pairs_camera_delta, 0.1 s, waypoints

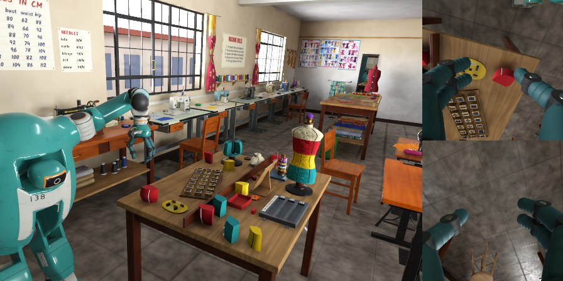R -599 215 664, -5 96 27, 75 -14 64, 62, tips 0 -40 145, 12 39 146, -12 39 146. L -300 69 1233, -4 96 27, -94 -13 32, 54, tips 0 36 146, 12 -35 147, -12 -35 147. Base. Camera 1492, 5 -96 -27

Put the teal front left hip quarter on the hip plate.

R: position x=+1 y=+0 z=+1 rotation rx=-0.2 ry=+0.5 rz=+0.1 grip=-1 thumb thumb_x=+0 thumb_y=+0 thumb_z=+0 index index_x=+0 index_y=+0 index_z=+0 middle middle_x=+0 middle_y=+0 middle_z=+0 | L: position x=+1 y=+1 z=+1 rotation rx=+0.0 ry=+0.0 rz=+0.2 grip=-1 thumb thumb_x=+0 thumb_y=+0 thumb_z=+0 index index_x=+0 index_y=+0 index_z=+0 middle middle_x=+0 middle_y=+0 middle_z=+0 | base forward=+60 left=-28 turn_left=+6.9
